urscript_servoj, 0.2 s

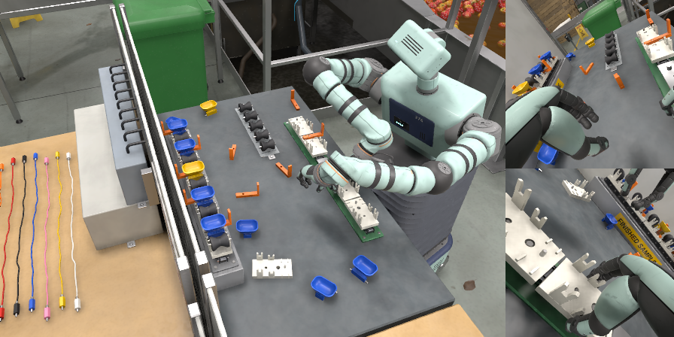R joints 131 32 -94 109 -136 105 -91, 492 33 891, 0 0 -100, 95 -30 0, 53, tips 11 7 104, 18 73 106, 3 73 105. L joints 109 36 -54 45 148 -106 -4, 642 40 992, -22 -7 -97, -20 98 -3, 23, tips 13 -22 104, 18 -57 106, 3 -57 105. Torso joints 120. Base. Camera 1312 670 1904, -43 -59 -68, -80 60 -2
servoj([2.2832, 0.5595, -1.6428, 1.8942, -2.3684, 1.8367, -1.5882]) # right
rq_move(87) # right
set_thumb([0.011, 0.007, 0.104]) # right
set_index([0.018, 0.073, 0.106]) # right
set_middle([0.003, 0.073, 0.105]) # right
servoj([1.9014, 0.6220, -0.9469, 0.7855, 2.5834, -1.8505, -0.0613]) # left
rq_move(184) # left
set_thumb([0.013, -0.022, 0.104]) # left
set_index([0.018, -0.057, 0.106]) # left
set_middle([0.003, -0.057, 0.105]) # left
set_torso([0.120])
set_base([0.000, 0.000, 0.0000])

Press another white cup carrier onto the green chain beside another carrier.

servoj([2.2819, 0.5572, -1.6436, 1.8953, -2.3698, 1.8360, -1.5857]) # right
rq_move(80) # right
set_thumb([0.011, 0.006, 0.104]) # right
set_index([0.018, 0.074, 0.105]) # right
set_middle([0.003, 0.075, 0.105]) # right
servoj([1.9008, 0.6252, -0.9467, 0.7930, 2.5830, -1.8485, -0.0588]) # left
rq_move(182) # left
set_thumb([0.013, -0.021, 0.105]) # left
set_base([0.000, 0.000, 0.0002])
